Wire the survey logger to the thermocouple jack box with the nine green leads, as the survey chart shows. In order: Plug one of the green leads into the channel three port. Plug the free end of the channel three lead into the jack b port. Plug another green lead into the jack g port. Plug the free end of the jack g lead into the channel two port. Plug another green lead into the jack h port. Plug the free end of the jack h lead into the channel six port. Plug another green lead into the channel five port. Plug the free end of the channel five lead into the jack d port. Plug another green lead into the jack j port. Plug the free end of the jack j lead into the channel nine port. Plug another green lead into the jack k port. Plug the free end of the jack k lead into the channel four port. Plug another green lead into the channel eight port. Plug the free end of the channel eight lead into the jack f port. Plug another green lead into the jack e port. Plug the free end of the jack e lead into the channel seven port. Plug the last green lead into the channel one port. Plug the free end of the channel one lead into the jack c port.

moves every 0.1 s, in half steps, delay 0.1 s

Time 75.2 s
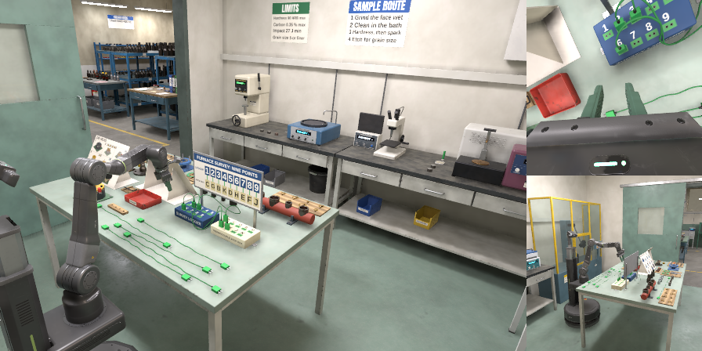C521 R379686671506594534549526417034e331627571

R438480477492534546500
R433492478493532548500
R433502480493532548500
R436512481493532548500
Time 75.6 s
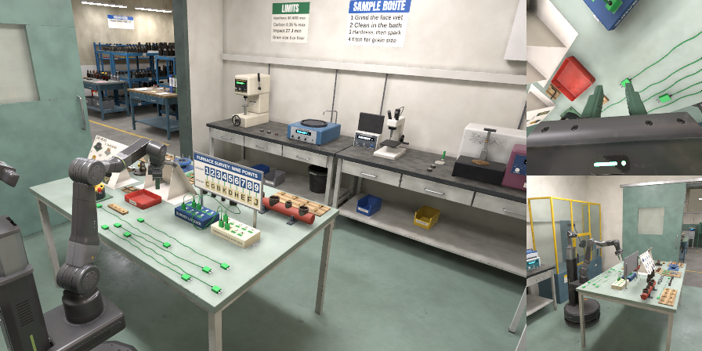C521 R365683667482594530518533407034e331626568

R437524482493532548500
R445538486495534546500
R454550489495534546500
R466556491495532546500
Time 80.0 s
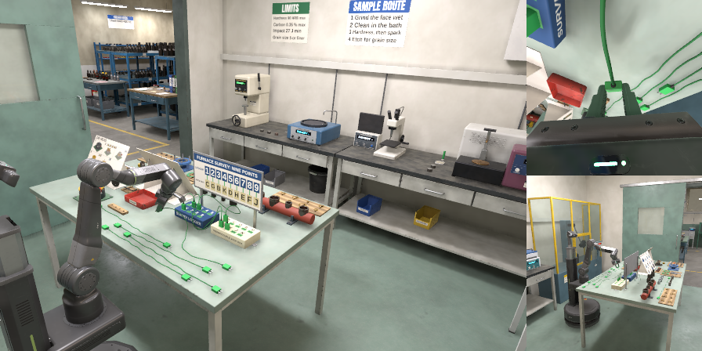C521 R373709654460586533485530406024e338627568

R575480506505470456500
R574480512506470455500
R575480516506468455500
R573482520505468456500
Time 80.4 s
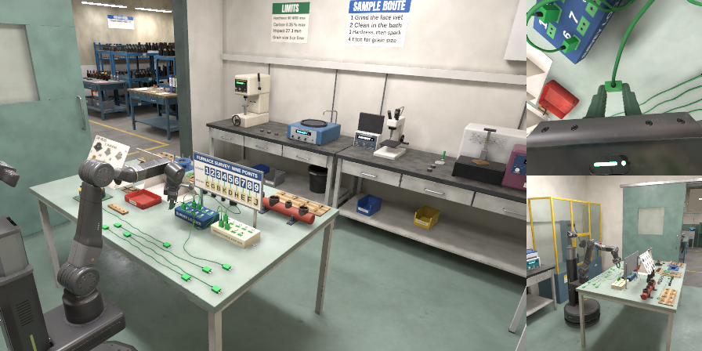C521 R389704655482594530517533407024e339628570

R572484526505470456500
R572484529508470457500
R572484529508470457500
R573486528506470455500
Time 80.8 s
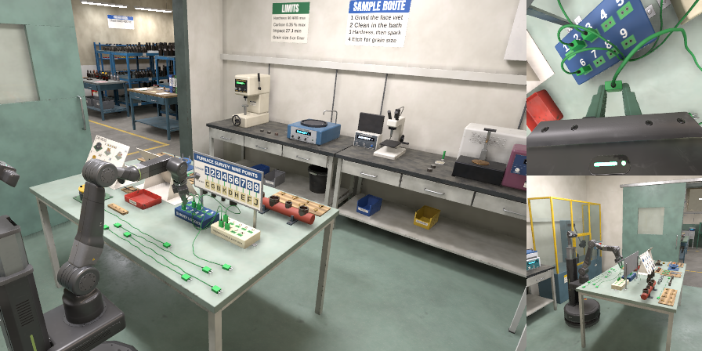C521 R405701661505595532548526416024e341629573

R572492529506468455500
R577504532508470457500
R585524536507472460500
R576544535506478468500
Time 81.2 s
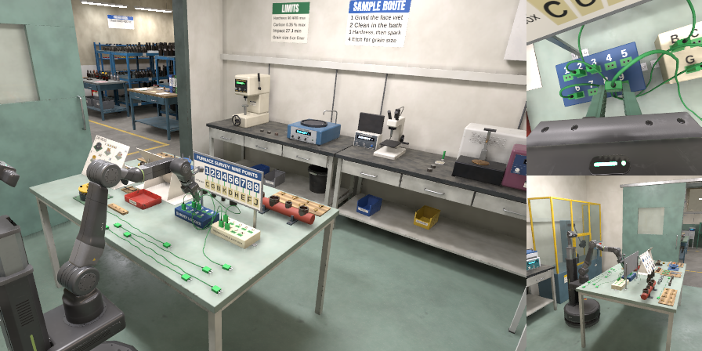C521 R421699667526588540571511431024e344631577

R551564524503486480500
R525566514
R509554508502498496500
R502536503
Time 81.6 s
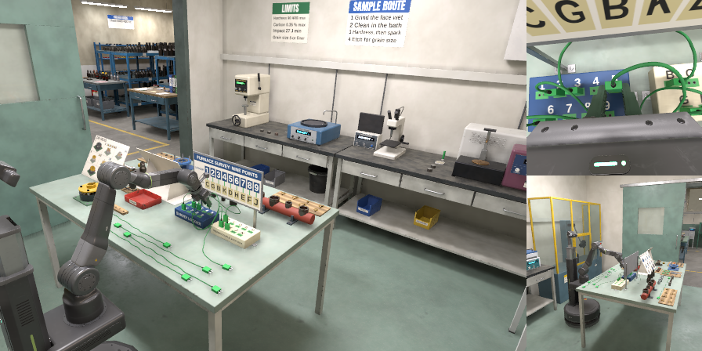C521 R433711673534583545579500439024e350636583

hold
R499504498
hold
hold
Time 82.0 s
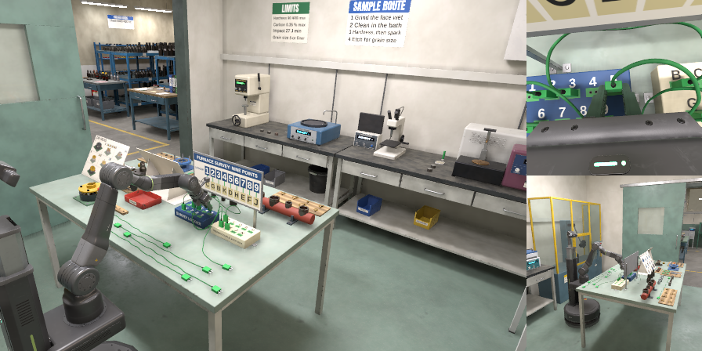C521 R433716673535582546580500440024e351636585

hold
R496502498
R496506498
R497512500
R499516498
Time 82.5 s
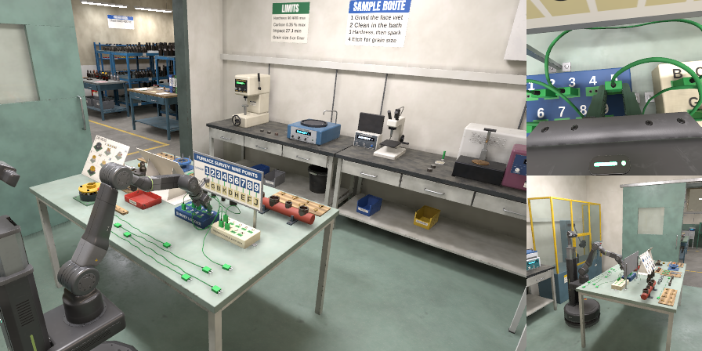C521 R433716673535582546580500440024e351637585

R499518498
R499522498
R499528498
R499526498
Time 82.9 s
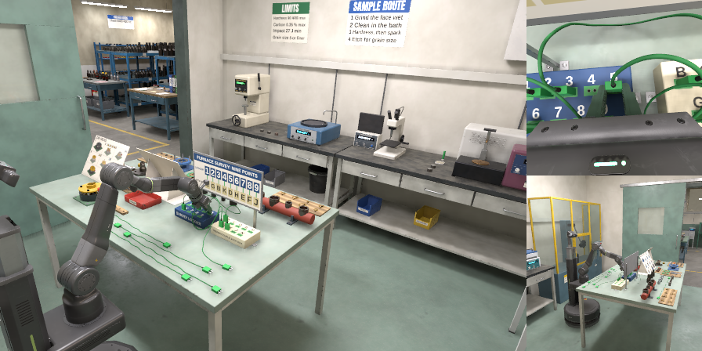C521 R433719673535582546580500440024e352637585

R500526500
R499516498
R499506498
R499498498
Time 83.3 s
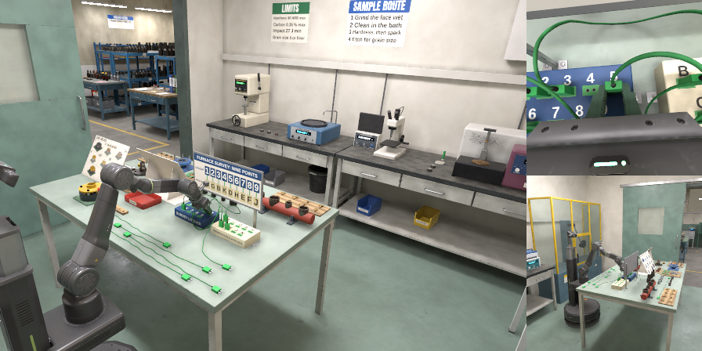C521 R433721673536581547580500440024e352637586

R499496498
hold
hold
hold
